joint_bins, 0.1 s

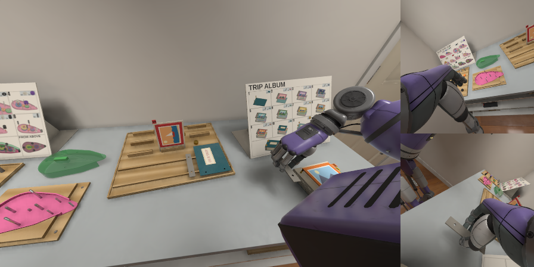R joints -33 64 68 112 119 -86 -75, 285 -410 101, 2 4 -100, 26 96 4, 18, tips 15 30 125, 21 64 125, 4 63 125, -12 60 122. L joints 98 119 -23 125 116 -85 21, 290 380 362, 0 0 -100, -100 0 0, 96, tips 15 12 123, 21 -106 124, 4 -106 125, -13 -107 122. Torso joints 379. Base. Head -29 39. Camera 177 -42 450, 68 -38 -63, -49 -87 0

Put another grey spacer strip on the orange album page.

128 121 131 117 126 116 114 9 128 128 128 128 128 128 128 128 128 128 128 128 128 128 128 128 128 128 128 255 128 128 128 128 128 128 128 128 128 128 128 128 128 128 128 128 128 128
